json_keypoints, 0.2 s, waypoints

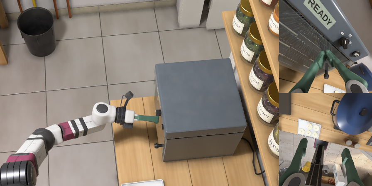R 540 21 419, 0 0 -100, 0 -100 0, 100. L 540 484 200, 97 -15 -18, 9 -51 86, 0. Camera 342 -307 1788, 8 50 -86, 99 -13 2
{"right": {"points": [540.2, 21.4, 538.7, 540.4, 81.4, 418.7, 540.2, -38.6, 418.7]}, "left": {"points": [423.7, 501.7, 221.7, 541.2, 479.2, 208.2, 539.5, 489.4, 191.0]}}

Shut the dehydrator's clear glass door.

{"right": {"points": [538.3, 21.6, 540.7, 538.4, 81.6, 420.7, 538.3, -38.4, 420.7]}, "left": {"points": [433.4, 498.0, 221.6, 551.0, 475.8, 208.2, 549.2, 486.0, 191.0]}}
